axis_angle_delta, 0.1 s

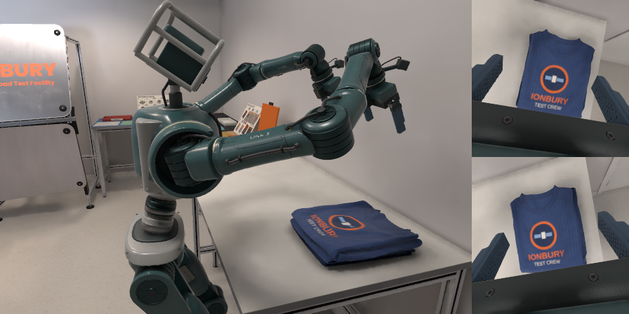R 592 -159 436, 51 15 -85, 10 -99 -11, 110. L 575 44 440, 53 -2 -85, 6 -100 6, 110. Base. Camera 30 -895 581, 18 94 -28, 98 -19 -1

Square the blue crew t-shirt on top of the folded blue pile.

right position: 0.0 -2.0 -3.3; rotation: 0.96 0.25 0.08 6.4
left position: 0.0 0.0 0.0
base: 0.0 0.0 0.0
